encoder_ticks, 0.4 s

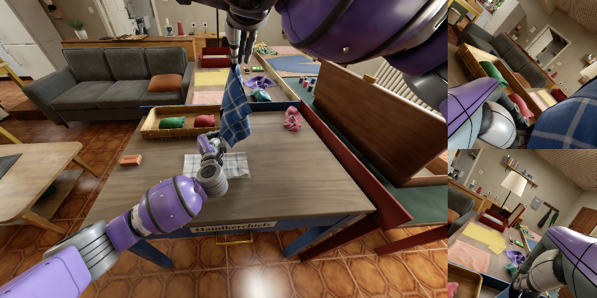R joints 132 30 -74 111 44 -102 83, 581 -69 1168, 43 -2 -90, 88 -23 42, 0, tips 15 45 125, 21 53 126, 4 48 125, -13 47 121. L joints 67 17 -65 101 -35 -71 159, 615 -28 911, 79 -58 -21, -59 -81 0, 0, tips 14 -39 125, 20 -50 126, 4 -48 125, -13 -47 122. Torso joints 383. Base. Head -5 45. Camera 182 -7 1265, 70 -6 -71, -9 -100 0
3546,2393,1202,3314,2548,889,2997,0,15,45,125,21,53,126,4,48,125,-13,47,121,2807,2244,1306,3192,1647,1241,3852,0,14,-39,125,20,-50,126,4,-48,125,-13,-47,122,383,0,0,2048,1991,2560

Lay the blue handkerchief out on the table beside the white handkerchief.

3539,2404,1198,3325,2537,895,3000,0,17,65,117,20,38,120,5,43,123,-13,47,121,2826,2306,1339,3277,1738,1268,3700,0,17,-61,117,20,-37,121,5,-43,123,-13,-47,122,383,0,0,2048,1991,2562
